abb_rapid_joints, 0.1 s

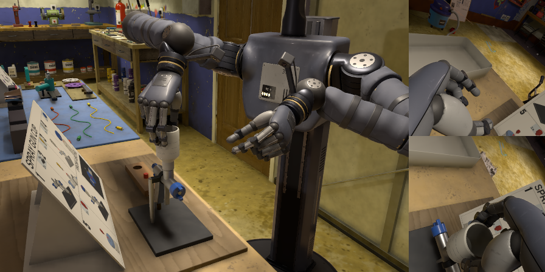R joints 112 26 -100 97 79 -66 58, 577 -23 1029, -1 0 -100, 95 31 0, 45, tips 14 16 124, 24 76 125, 6 76 125, -10 41 59, -21 40 54. L joints 60 53 -57 136 18 -79 141, 551 141 1043, 64 -64 -43, -71 -71 0, 23, tips 16 -20 125, 15 -74 126, 6 -43 74, -10 -40 66, -22 -39 59. Torso joints 617. Base. Camera 1115 513 1311, -73 -59 -35, -63 78 1
T_ROB_R: MoveAbsJ [112.3,26.0,-100.1,96.9,79.5,-65.7,58.2], vmax, fine, tool0;
T_ROB_R: g_MoveTo 44.7;
T_ROB_R: Set_thumb [13.8,16.3,124.1];
T_ROB_R: Set_index [24.0,76.1,125.2];
T_ROB_R: Set_middle [6.2,76.0,125.0];
T_ROB_R: Set_ring [-9.6,40.5,59.4];
T_ROB_R: Set_little [-21.2,39.6,54.0];
T_ROB_L: MoveAbsJ [60.0,53.3,-57.3,135.6,18.1,-79.2,140.7], vmax, fine, tool0;
T_ROB_L: g_MoveTo 23.0;
T_ROB_L: Set_thumb [15.6,-20.4,124.8];
T_ROB_L: Set_index [15.2,-73.7,125.6];
T_ROB_L: Set_middle [6.5,-43.1,74.2];
T_ROB_L: Set_ring [-9.8,-40.2,65.9];
T_ROB_L: Set_little [-21.5,-38.9,59.1];
Set_torso [616.5];
Set_base [0.0,0.0,0.0];

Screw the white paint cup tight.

T_ROB_R: MoveAbsJ [116.0,18.0,-103.7,94.1,77.6,-79.0,85.6], vmax, fine, tool0;
T_ROB_R: g_MoveTo 29.9;
T_ROB_R: Set_thumb [16.5,35.9,120.3];
T_ROB_R: Set_index [22.8,64.9,123.3];
T_ROB_R: Set_middle [6.1,66.6,122.8];
T_ROB_R: Set_ring [-9.7,41.0,58.3];
T_ROB_R: Set_little [-21.0,40.0,53.4];
T_ROB_L: MoveAbsJ [60.2,53.3,-57.2,135.6,18.5,-79.2,140.6], vmax, fine, tool0;
T_ROB_L: g_MoveTo 23.2;
T_ROB_L: Set_index [15.2,-73.6,125.6];
T_ROB_L: Set_middle [6.5,-43.2,73.6];
T_ROB_L: Set_ring [-9.8,-40.2,65.1];
T_ROB_L: Set_little [-21.3,-38.9,59.1];
Set_torso [614.8];
Set_base [-0.1,0.0,0.0];
